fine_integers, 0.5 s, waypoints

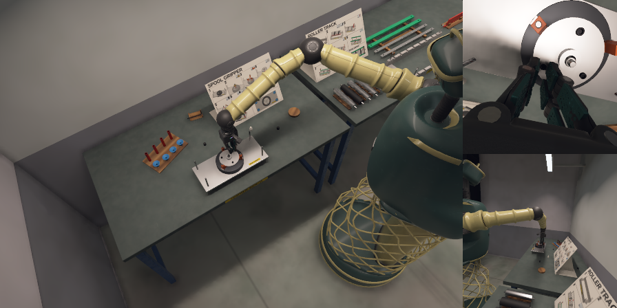R 830 170 963, 0 0 -100, 54 84 0, 14. Base. Camera 266 916 2289, 34 -44 -83, -88 -47 -11
83017,16962,96330,8897,30075,-16,1382,0,0,0

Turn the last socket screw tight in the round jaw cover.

83110,17517,96261,3449,31198,-19,0,-3,3,2
